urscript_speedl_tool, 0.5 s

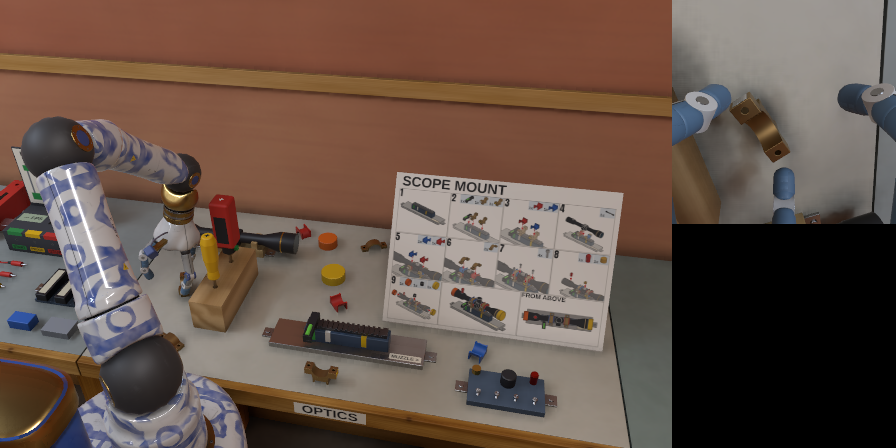R -366 864 1062, -22 98 -2, -60 -11 79, 82, tips 0 -49 147, 43 25 147, -42 24 147. Base. Camera 915, -2 57 82, 100 3 0

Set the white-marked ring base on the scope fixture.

speedl(in_tool([-0.001, -0.001, 0.023, 0.00, 0.00, 0.00]), a=5)
rq_move(111)
set_thumb([0.000, 0.005, 0.000])
set_index([-0.005, -0.002, 0.000])
set_middle([0.005, -0.002, 0.000])
set_base([0.000, 0.000, 0.000])
